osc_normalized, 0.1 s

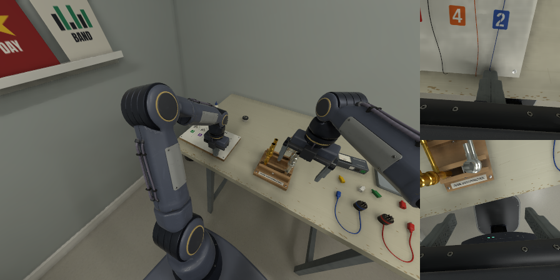R 443 42 1055, 0 0 -100, 0 -100 0, 110. L 407 369 892, 0 0 -100, 16 -99 0, 0. Camera 32 58 1455, 53 49 -69, 68 -73 0

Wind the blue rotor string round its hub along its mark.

[0.000, 0.000, 0.000, 0.000, 0.000, 0.000, -1.00, -0.002, 0.000, -0.001, 0.000, 0.000, 0.000, 0.73]
